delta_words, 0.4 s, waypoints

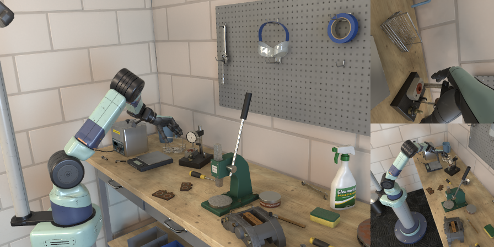R -95 531 1711, 54 78 -31, 55 -5 83, 96, tips 14 -11 123, 24 104 125, 6 105 125, -10 40 66, -22 39 59. Camera 668, -2 26 97, 100 7 0

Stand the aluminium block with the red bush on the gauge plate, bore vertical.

R left 3 up 3 near 2 tipaway 0t500500500i500500500m500500500r500500500l500500499
